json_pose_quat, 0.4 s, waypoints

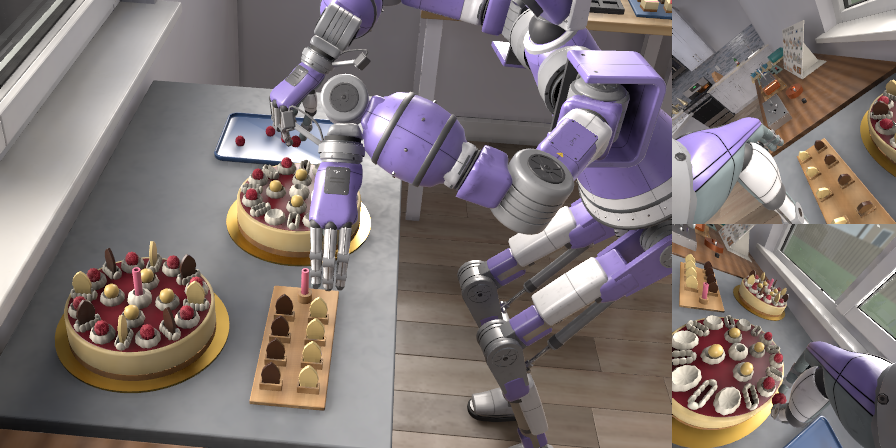R 573 -7 913, -1 0 -100, 87 50 -1, 8, tips 15 28 125, 16 59 126, 6 44 70, -10 41 62. L 561 442 983, 0 0 -100, -18 -98 0, 96, tips 15 12 123, 21 -106 124, 4 -106 125, -13 -107 122. Base. Camera 678 1414 1756, -11 -80 -59, -99 10 4
{"right": {"position": [0.573, -0.007, 0.913], "rotation": [0.002, -0.501, -0.866, 0.002], "gripper": 0.008, "thumb": [0.015, 0.028, 0.125], "index": [0.016, 0.059, 0.126], "middle": [0.006, 0.044, 0.070], "ring": [-0.010, 0.041, 0.062]}, "left": {"position": [0.561, 0.442, 0.983], "rotation": [0.000, -0.996, 0.093, 0.002], "gripper": 0.096, "thumb": [0.015, 0.012, 0.123], "index": [0.021, -0.106, 0.124], "middle": [0.004, -0.106, 0.125], "ring": [-0.013, -0.107, 0.122]}, "base": [0.000, 0.000, 0.000]}

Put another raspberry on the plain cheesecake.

{"right": {"position": [0.608, 0.133, 0.923], "rotation": [0.001, -0.501, -0.866, 0.000], "gripper": 0.000, "thumb": [0.015, 0.032, 0.124], "index": [0.017, 0.055, 0.125]}}
